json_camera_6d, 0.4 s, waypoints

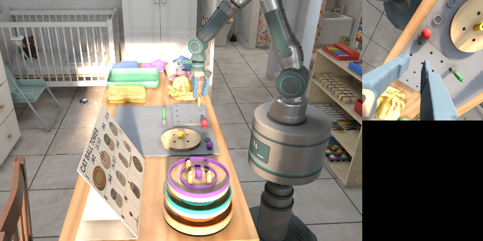R 75 -122 1666, -1 89 46, -90 20 -40, 30. Base. Camera 823, 1 -88 -47
{"arm": {"position": [0.075, -0.122, 1.666], "rotation": [0.442, 0.417, -0.794, -0.897, 0.196, -0.396], "gripper": 0.030}, "base": [0.000, 0.000, 0.000]}

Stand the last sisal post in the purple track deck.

{"arm": {"position": [0.087, -0.149, 1.817], "rotation": [0.380, 0.438, -0.815, -0.925, 0.178, -0.336], "gripper": 0.030}, "base": [0.000, 0.000, 0.000]}
